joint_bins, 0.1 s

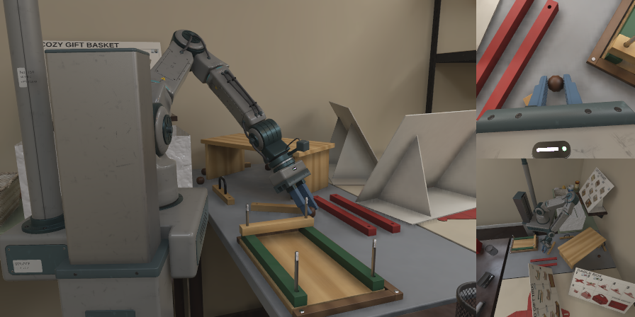R joints 5 57 -62 138 110 15 155, 166 -389 32, -30 -49 -82, -78 62 -8, 26. Torso joints 605. Base. Camera -739 -210 350, 98 0 -20, 0 -100 -2

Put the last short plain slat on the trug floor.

129 127 130 127 128 126 130 0 128 128 128 128
